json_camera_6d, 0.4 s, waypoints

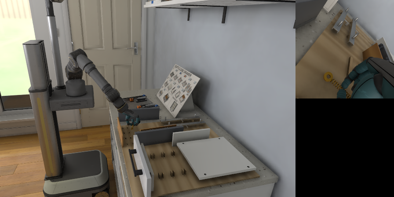R -82 157 1180, -2 93 37, 100 3 -4, 0, tips 15 30 90, 15 46 92, 5 37 57. Base. Camera 627, 2 -93 -37
{"arm": {"position": [-0.082, 0.157, 1.180], "rotation": [0.044, -0.366, 0.930, 0.999, 0.030, -0.036], "gripper": 0.000, "thumb": [0.015, 0.030, 0.090], "index": [0.015, 0.046, 0.092], "middle": [0.005, 0.037, 0.057]}, "base": [0.000, 0.000, 0.000]}

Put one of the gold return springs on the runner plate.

{"arm": {"position": [-0.082, 0.151, 1.178], "rotation": [0.043, -0.367, 0.929, 0.999, 0.031, -0.034], "gripper": 0.000, "thumb": [0.015, 0.034, 0.089], "index": [0.016, 0.043, 0.090], "middle": [0.005, 0.037, 0.054]}, "base": [0.000, 0.001, 0.000]}
